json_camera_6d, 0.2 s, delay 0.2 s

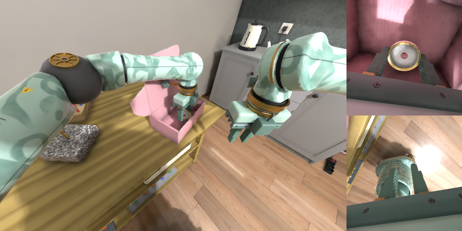R 188 65 337, -1 69 72, 100 0 1, 26. L 50 -7 514, 0 69 72, 59 -58 56, 56. Base. Head 0 46. Camera 427, 0 -69 -72
{"right": {"position": [0.188, 0.065, 0.337], "rotation": [-0.007, -0.721, 0.693, 1.000, 0.000, 0.010], "gripper": 0.026}, "left": {"position": [0.050, -0.007, 0.514], "rotation": [-0.805, -0.428, 0.412, 0.594, -0.583, 0.555], "gripper": 0.056}, "base": [0.000, 0.000, 0.000], "head": [0.000, 0.803]}

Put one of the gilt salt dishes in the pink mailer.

{"right": {"position": [0.188, 0.065, 0.337], "rotation": [-0.007, -0.721, 0.693, 1.000, 0.000, 0.010], "gripper": 0.026}, "left": {"position": [0.050, 0.024, 0.546], "rotation": [-0.805, -0.427, 0.412, 0.593, -0.585, 0.552], "gripper": 0.052}, "base": [0.000, 0.000, 0.000], "head": [-0.002, 0.804]}
